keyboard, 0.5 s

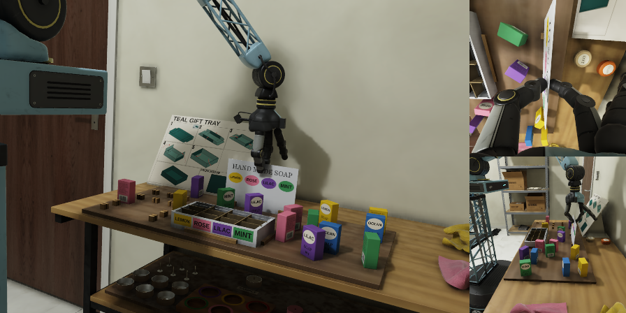R 103 217 1265, 2 100 3, 43 -4 90, 0, tips 0 -13 176, 30 124 157, 0 10 178, -30 125 157. Base. Camera 1155, 1 15 99, 100 -8 0

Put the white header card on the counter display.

> a1 r26 s1 thumb 0 5 -2 index 0 -13 10 middle 0 -6 -2 ring 0 -13 10
